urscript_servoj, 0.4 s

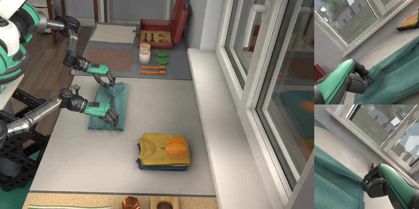R joints 60 64 -75 130 -2 -65 84, 529 -172 35, 45 0 -89, 89 1 45, 0, tips 16 42 123, 21 58 126, 4 56 125, -12 54 122, -28 56 109. L joints 70 51 -85 134 0 -83 87, 489 91 44, 41 -1 -91, -91 0 -41, 0, tips 16 -42 123, 21 -58 125, 4 -56 125, -13 -54 121, -28 -57 109. Torso joints 177. Base. Camera 649 -1189 870, 5 81 -58, 100 -2 6
servoj([1.0481, 1.1214, -1.3062, 2.2755, -0.0399, -1.1303, 1.4680]) # right
rq_move(255) # right
set_thumb([0.016, 0.042, 0.123]) # right
set_index([0.021, 0.058, 0.126]) # right
set_middle([0.004, 0.056, 0.125]) # right
set_ring([-0.012, 0.054, 0.122]) # right
set_little([-0.028, 0.056, 0.109]) # right
servoj([1.2135, 0.8902, -1.4918, 2.3406, -0.0057, -1.4410, 1.5244]) # left
rq_move(255) # left
set_thumb([0.016, -0.042, 0.123]) # left
set_index([0.021, -0.058, 0.125]) # left
set_middle([0.004, -0.056, 0.125]) # left
set_ring([-0.013, -0.054, 0.121]) # left
set_little([-0.028, -0.057, 0.109]) # left
set_torso([0.177])
set_base([0.000, 0.000, 0.0000])

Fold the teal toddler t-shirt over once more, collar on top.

servoj([1.1567, 1.1369, -1.3015, 2.3092, 0.2979, -1.2029, 1.3337]) # right
rq_move(208) # right
set_thumb([0.015, 0.029, 0.124]) # right
set_index([0.021, 0.064, 0.126]) # right
set_middle([0.004, 0.064, 0.125]) # right
set_ring([-0.012, 0.065, 0.122]) # right
set_little([-0.027, 0.067, 0.109]) # right
servoj([1.2676, 0.8930, -1.4405, 2.3672, 0.2634, -1.4858, 1.4686]) # left
rq_move(204) # left
set_thumb([0.015, -0.029, 0.124]) # left
set_index([0.021, -0.065, 0.125]) # left
set_middle([0.004, -0.065, 0.125]) # left
set_ring([-0.013, -0.065, 0.122]) # left
set_little([-0.027, -0.067, 0.109]) # left
set_base([0.000, 0.000, -0.0002])
